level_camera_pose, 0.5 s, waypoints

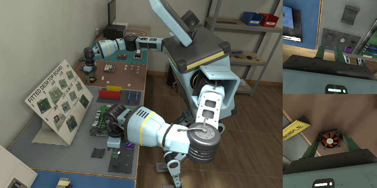R -333 748 1242, 0 100 0, 27 0 96, 82. L -63 668 517, 1 100 0, 7 0 100, 29. Base. Camera 764, 4 57 82, 100 -7 0
R417687561500600500527500596082 L484667379501600500507500600029 B500500500

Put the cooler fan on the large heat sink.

R417687561501600500526500597047
